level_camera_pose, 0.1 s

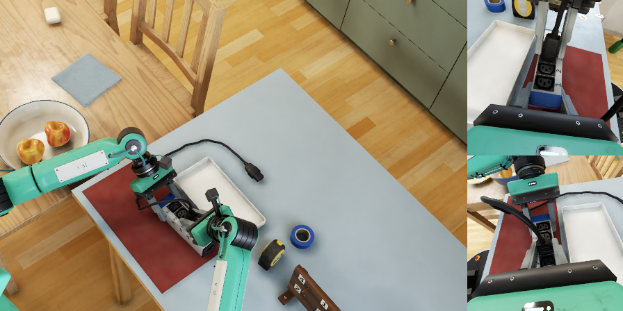R 49 1589 848, -52 67 53, 71 0 70, 30. L -1 1632 892, 51 69 -51, -71 0 -70, 50. Camera 1656, 8 83 55, 99 -10 0
R512897462448567553571500570030 L500908473551569449429500430050

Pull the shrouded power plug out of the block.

R512901462448568553572500570020 L500912473550570449429500429040
